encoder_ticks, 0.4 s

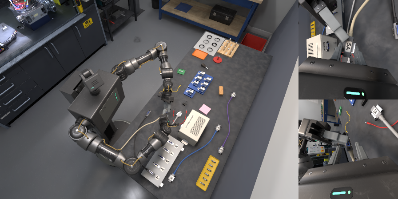R joints 76 9 -77 85 -45 19 -53, 489 168 156, -25 86 -44, 52 -27 -81, 44. L joints 101 61 -102 126 -43 4 -150, 485 204 149, 26 -63 -74, -71 40 -59, 35. Torso joints 679. Base. Camera 632 -418 1332, -23 47 -85, 92 40 -2
2917,2147,1173,3011,1540,2267,1442,44,3193,2740,893,3482,1564,2094,342,35,679,0,0,2048

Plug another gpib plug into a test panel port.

2907,2120,1165,2996,1550,2248,1440,43,3193,2740,893,3482,1566,2094,342,26,679,0,0,2048
